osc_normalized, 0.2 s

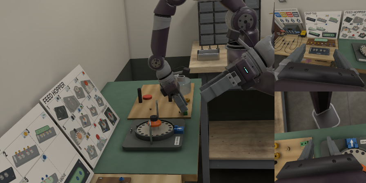R 309 -206 76, -42 13 -90, 27 96 1, 45. L 400 349 338, 85 -15 -50, -29 -93 -23, 94. Base. Camera 699 1215 678, -13 -93 -33, -98 18 -10

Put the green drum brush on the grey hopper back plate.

[-0.096, -0.220, 0.031, -0.001, -0.005, 0.019, 0.04, 0.000, 0.000, 0.000, 0.000, 0.000, 0.000, -1.00, 0.000, 0.000, 0.000]
